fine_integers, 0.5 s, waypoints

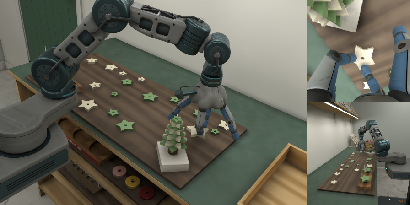R 472 -348 75, 0 0 -100, 95 32 0, 22, tips 0 -20 157, 104 0 152, 0 21 158, -105 0 153. Base. Camera -202 -710 639, 64 54 -54, 67 -74 6
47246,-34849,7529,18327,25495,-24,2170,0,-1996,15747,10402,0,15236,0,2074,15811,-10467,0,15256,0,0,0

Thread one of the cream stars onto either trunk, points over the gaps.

45073,-24428,12410,15152,27566,9,693,0,286,14460,9745,0,15588,0,-1200,13680,-9854,0,15548,0,2,0
